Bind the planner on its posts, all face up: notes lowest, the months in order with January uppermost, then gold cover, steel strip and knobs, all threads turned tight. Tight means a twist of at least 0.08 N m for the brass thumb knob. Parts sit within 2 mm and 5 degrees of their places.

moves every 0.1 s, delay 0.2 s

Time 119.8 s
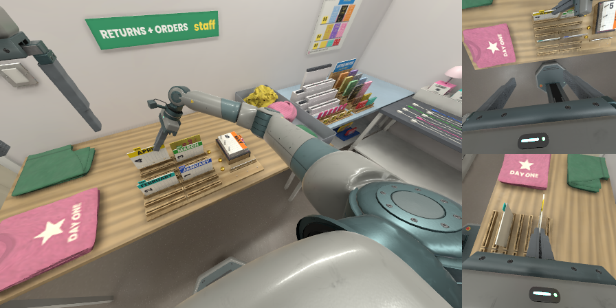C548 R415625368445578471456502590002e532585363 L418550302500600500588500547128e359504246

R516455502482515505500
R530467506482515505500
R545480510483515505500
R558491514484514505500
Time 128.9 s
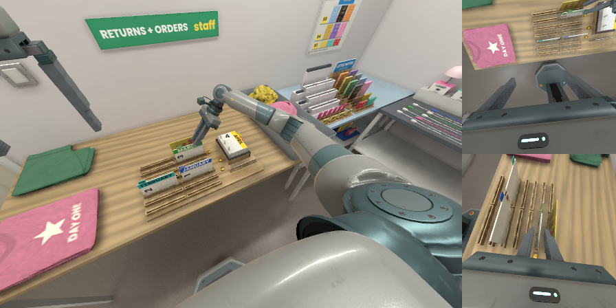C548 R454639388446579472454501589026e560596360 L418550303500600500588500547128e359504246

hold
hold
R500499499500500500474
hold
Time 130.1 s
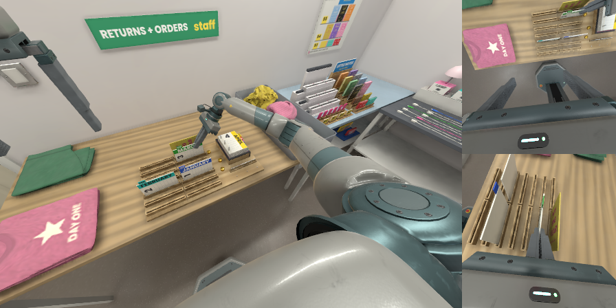C548 R453643388445579472455500589002e561598359 L418550302500600500588500547128e359504246

R501436497498501500500
R501432498496503501500
R502437498491507503500
R503443499487511504500
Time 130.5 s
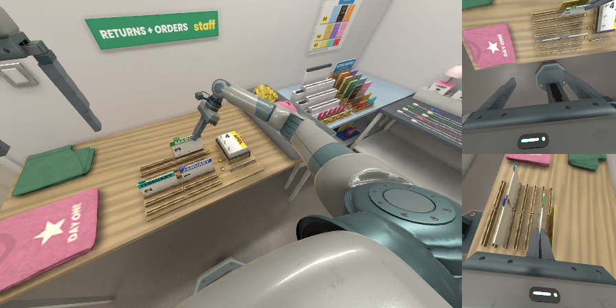C548 R453624388445579472455501590002e561589363 L418550302500600500588500547128e358504246

R506449499483515505500
R510456499482516505500
R520468499481516506500
R532481500481516506500
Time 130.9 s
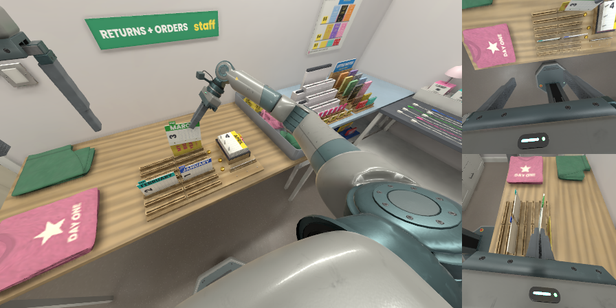C548 R455607388437571468468514594002e564585364 L418550303500600500588500547128e359504246

R541492502481516506500
R546498503481517506500
R548500503481517506500
R549501502481516506500
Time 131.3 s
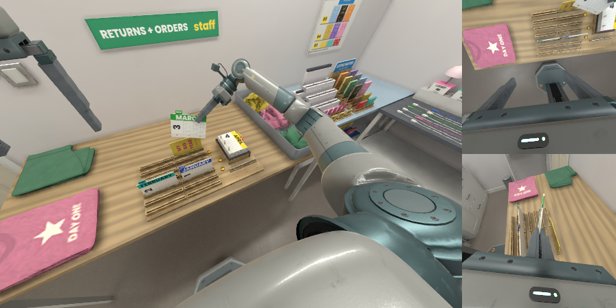C548 R466603389427560467484533593002e578588360 L418550303500600500588500547128e358504246

R549501503482516505500
R548501503482516505500
R546502504481516505500
R542504503481516506500
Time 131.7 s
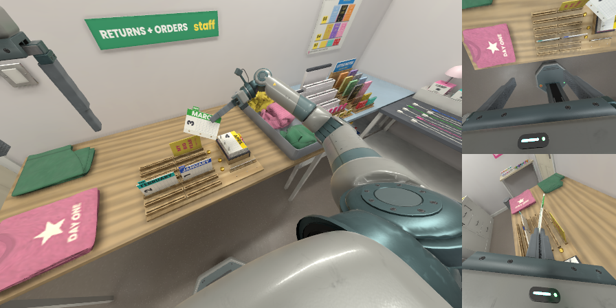C548 R479604390419550469497549587002e591591354 L418550303500600500588500547128e358504246

R534508503481516506500
R526512503482516506500
R519516502481516505500
R516518502481517505500
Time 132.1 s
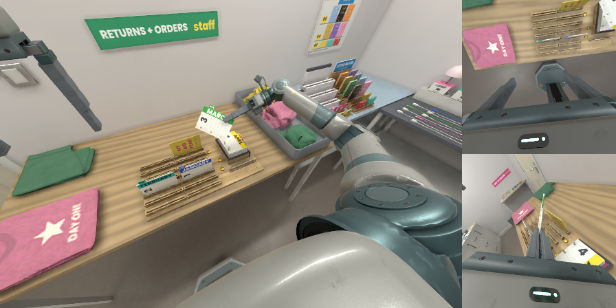C548 R492606391411538476508566575002e606593345 L418550303500600500588500547128e358504246

R515519502481517505500
R515519503482517505500
R515519503482516506500
R515519504482516506500
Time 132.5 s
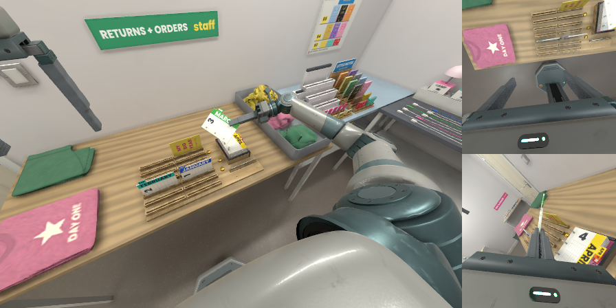C548 R498612392405529486516581557002e615595337 L418550303500600500588500547128e358504246

R515520503482516506500
R514520503481517505500
R515520503481517505500
R515520504481517505500
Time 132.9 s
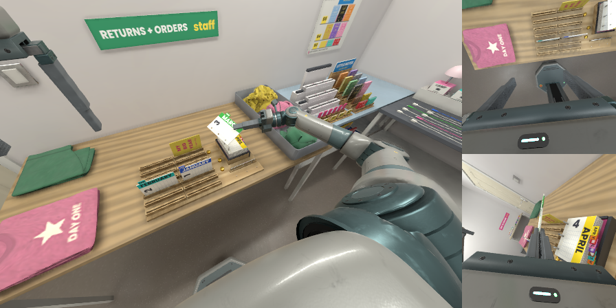C548 R503618394402521498519591536002e621597330 L418550303500600500588500547128e358504247

R515520503483516505500
R514521503484514505500
R511521501488510504500
R506520500493506502500
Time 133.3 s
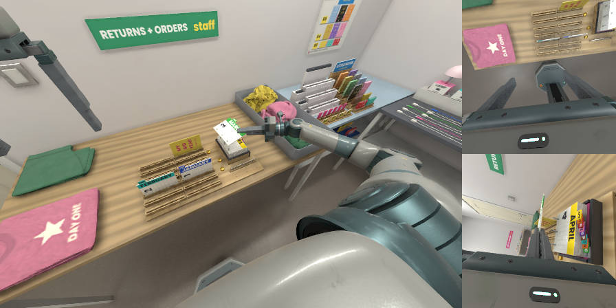C548 R507625396402517512518598512002e626599323 L418550303500600500588500547128e358504247

R502517499497503501500
R500514499
R500508499
hold
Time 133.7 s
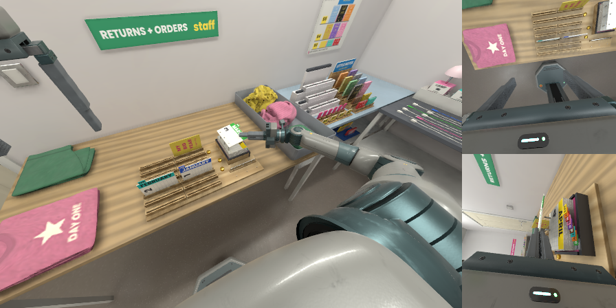C548 R510632396403515518516599503002e627602319 L418550303500600500588500547128e358504247

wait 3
R500499499
R500501499500501500500
R500504499
R499508499
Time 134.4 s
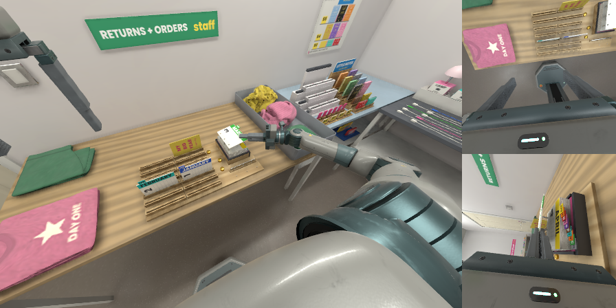C548 R510633396403516518516599503002e627603319 L418550303500600500588500547128e358504247

R499511499
R499512499
R500510499
R500506498
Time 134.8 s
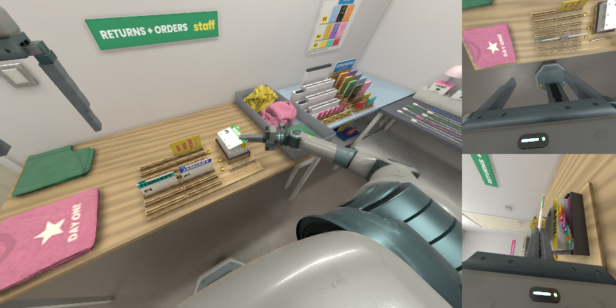C548 R510636396403515519516599502002e626605318 L418550303500600500588500547128e358504247

hold
R500500499
R500499499
hold
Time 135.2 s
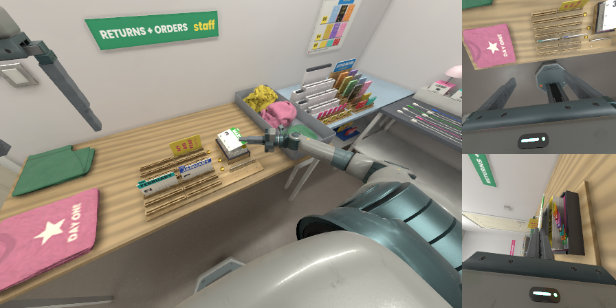C548 R510639396403515519516599502002e625607318 L418550303500600500588500547128e358504247

hold
R500501499
R500503499500500500510
R500504499
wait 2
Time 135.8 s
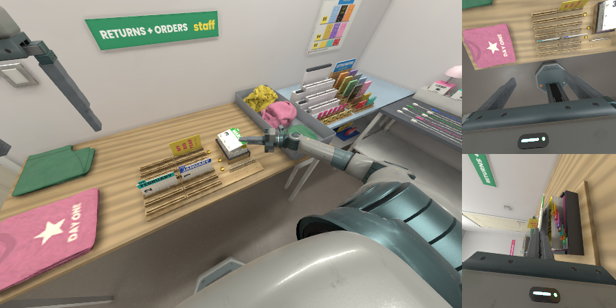C548 R510639396403515519516599502008e625607318 L418550303500600500588500547128e358504247

R500499497
R503498492
R508497486
R515495477
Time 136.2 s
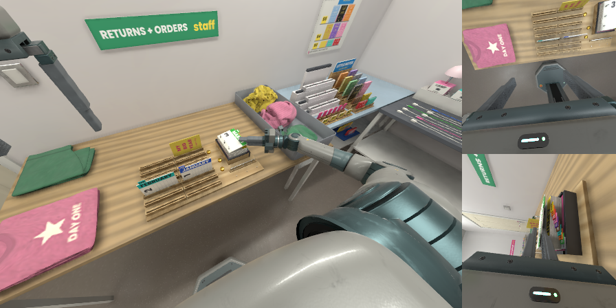C548 R510640396403515519516599502012e625608318 L418550303500600500588500547128e358504247

R520494469
R520492466503498499500
R515489469506495498506
R507485476510491497500
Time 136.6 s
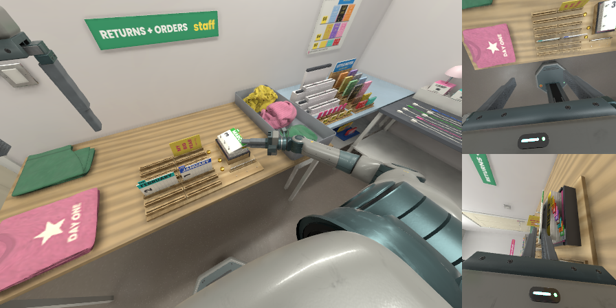C548 R515639389403516519516599502012e632604311 L418550303500600500588500547128e358504247

R499482483514487496504
R493480488516485496500
R490479490518484495503
R486480489518483495500
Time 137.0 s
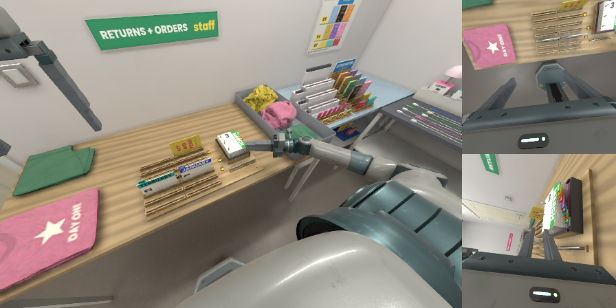C548 R517636383402517513519597512022e634600310 L418550303500600500588500547128e358504247

R480481486518483494500
R466484480518483495500
R452487475518484495500
R441490471518484495500
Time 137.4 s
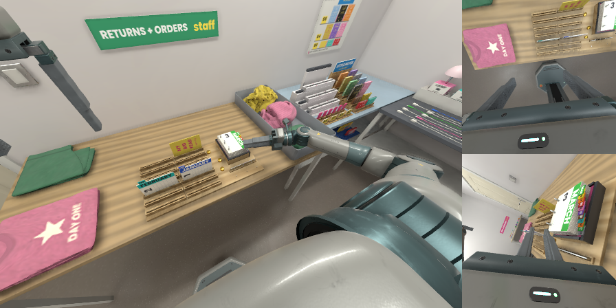C548 R513630379402521499520592534025e632597316 L418550303500600500588500547128e358504247

R436492469518484494500
R435492469518485494500
R434492469518485495500
R434492469518485495500
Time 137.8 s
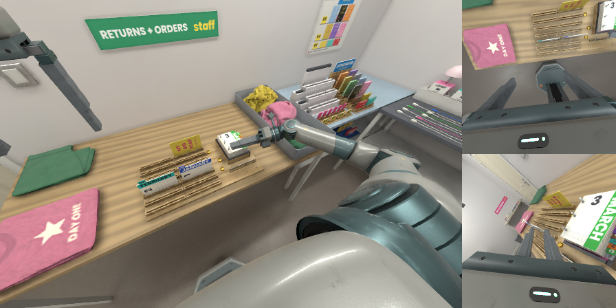C548 R494626370406529485516580558025e622601327 L418550303500600500588500547128e358504247

R434492469518484495500
R435493470518484494500
R436493470518484494500
R442495473518484495500
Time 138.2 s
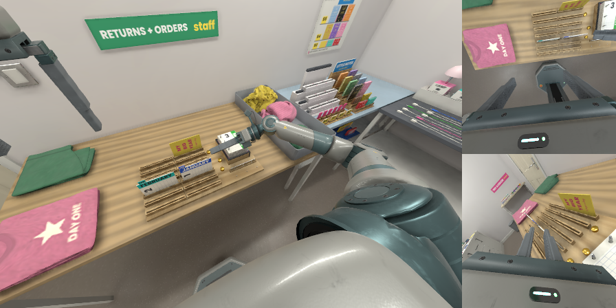C548 R476624362410537477510568572025e610604336 L418550303500600500588500547128e358504247

R450497476519484495500
R460501480519484495500
R469503483519484494500
R474505486518484494500
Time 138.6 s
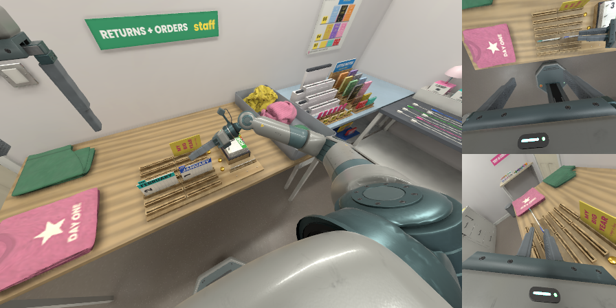C548 R457623353417547470499552585025e592606347 L418550303500600500588500547128e358504247

R476505488518484494500
R476505488518484495500
R476505488519484495500
R476506488519484495500
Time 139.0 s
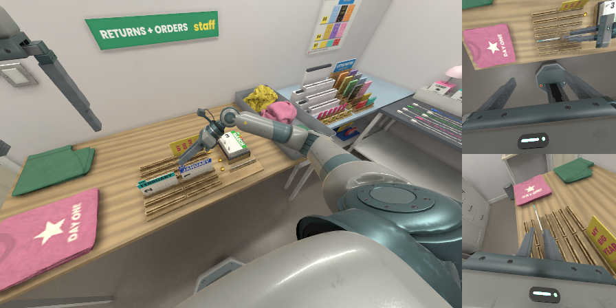C548 R447625348426559467485534593025e577604353 L418550303500600500588500547128e358504247

R477506489519484494500
R477506489518484494500
R477508489517485495500
R478516489514488496500
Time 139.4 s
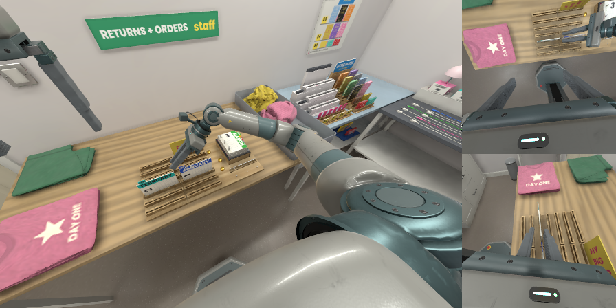C548 R438627344437571468467514594025e560600359 L418550303500600500588500547128e359504247

R480526490510491497500
R486535492506495498500
R491538495
R496532497
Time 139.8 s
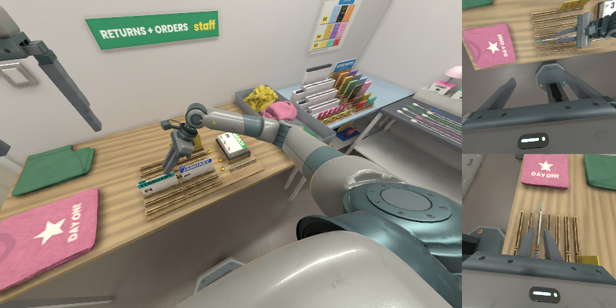C548 R432631341444578471456502590025e552599360 L418550303500600500588500547128e359504247

R499522499
hold
R501504499
hold
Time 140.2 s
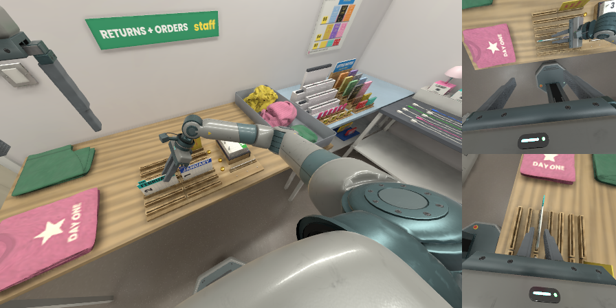C548 R429642340446579472454501589025e549603357 L418550303500600500588500547128e359504247

R501499499500500500475
hold
hold
R501499499
